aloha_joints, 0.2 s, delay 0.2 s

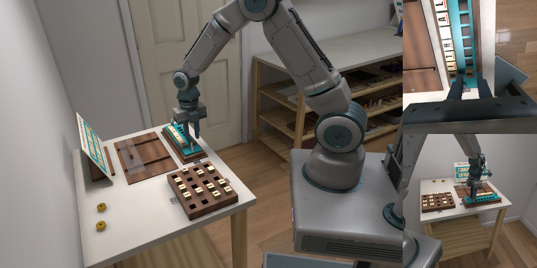R joints 18 30 -2 109 2 41 -147, 516 -154 70, 0 1 -100, -80 -60 -1, 26. Torso joints 519. Base. Camera 243 714 615, 23 -83 -51, -97 -22 -8
[0.307, 0.517, -0.028, 1.900, 0.034, 0.722, -2.565, 0.24, 0.519, 0.000, 0.000, 0.000]

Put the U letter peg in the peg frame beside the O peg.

[0.202, 0.357, -0.007, 2.111, 0.018, 0.673, -2.431, 0.24, 0.519, 0.000, 0.000, 0.000]
